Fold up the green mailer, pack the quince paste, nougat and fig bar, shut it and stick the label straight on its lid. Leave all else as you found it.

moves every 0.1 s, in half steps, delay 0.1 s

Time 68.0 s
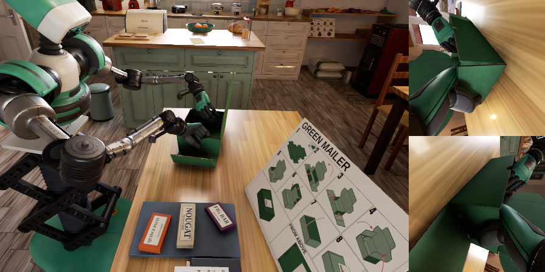C532 R504645461567572481517510598000t517539624i523553626m504551624r488548620l473549608e434594372 L515643518567574489516500599005t513460622i521441624m504440624r488438621l473439609e412616572

Ri497487495 Lt504488495i500502499r500501500
Rt503518493i498486494 L502544493499504498500t504488496m500501500
Rt503518493i498488495
Rt502518493 Li500501500r500501500
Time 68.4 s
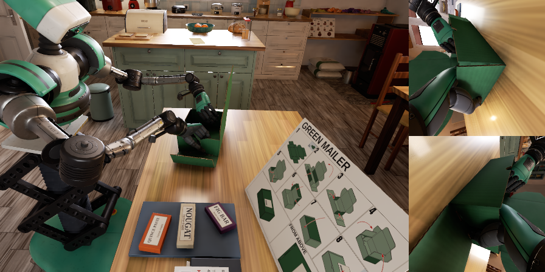C532 R504645461566573482517510598000t516538624i521552626m504551623r488548620l473549608e434594371 L515643517566575489517500599006t512462623i521442623m504441624r488438621l473439609e412616571

hold
Rt504517494 Lr500501500
Lr500501500
Rt503516494i498488496
R506508498t501508498i499494498 L504534495t506478491i499506498m500504499r500502499
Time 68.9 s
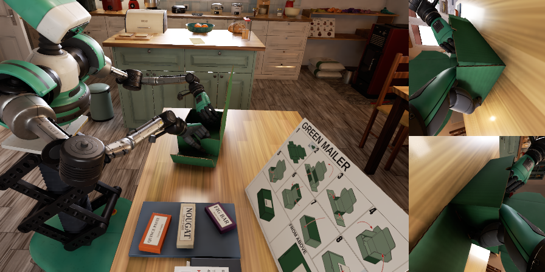C532 R504645461566573482517509598000t516539624i522552626m504551623r488548620l473549608e434594371 L515643517565575489517500599006t512462623i521442623m504441624r488440621l473439609e412616571

R507506500t499500500i501500500m500501500 L504530495t507472487i499509497m500505498r500503499
R507502500t500499500i501501500r500501500l500501500 L505524494t507470486i499510496m500506497l500501500
R507500500t500499499i501503500m500502500r500502500l500502500 L505518494i500510496m501506497
R506500501t500499499i500504500m500503500r500503500l500503500 L504516492
